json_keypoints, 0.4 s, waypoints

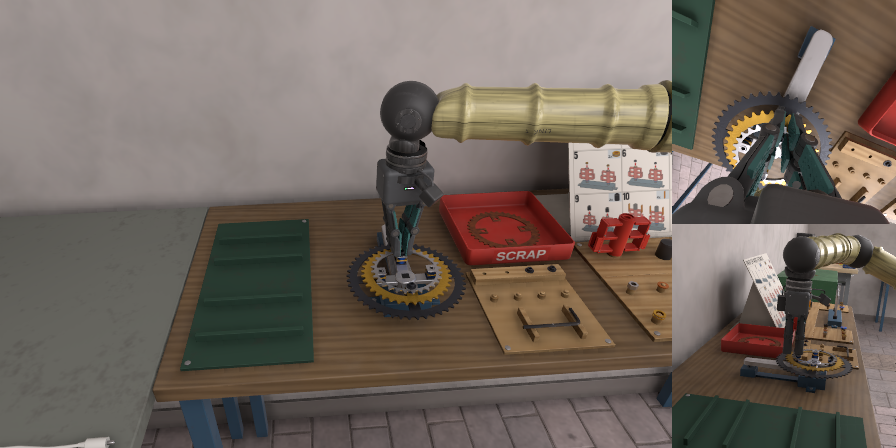R 733 -37 93, 0 1 -100, -7 -100 -1, 8. Camera 119 229 558, 81 -20 -55, -25 -97 -2
{"arm": {"points": [732.2, -37.6, 213.2, 733.7, -22.8, 93.4, 731.6, -50.3, 93.1]}}

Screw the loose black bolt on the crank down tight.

{"arm": {"points": [727.9, -47.9, 211.9, 735.6, -41.3, 91.9, 719.7, -53.3, 91.9]}}
